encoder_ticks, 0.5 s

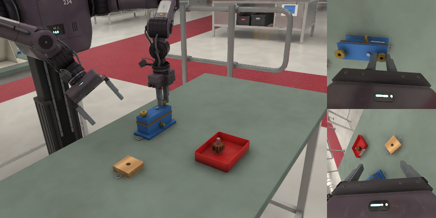R joints 111 46 -128 126 -35 -31 11, 495 -91 177, 58 28 -76, -37 -74 -56, 110. L joints 89 43 -104 101 -76 -3 153, 466 191 99, 0 0 -100, -9 100 0, 26. Torso joints 833. Base. Camera 1230 -542 552, -66 63 -42, 71 70 -6
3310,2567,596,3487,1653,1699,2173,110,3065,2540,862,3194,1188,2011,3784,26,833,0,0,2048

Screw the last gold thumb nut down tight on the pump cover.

3302,2566,591,3482,1665,1694,2164,110,3115,2522,780,3196,1241,2038,3105,0,838,0,0,2048
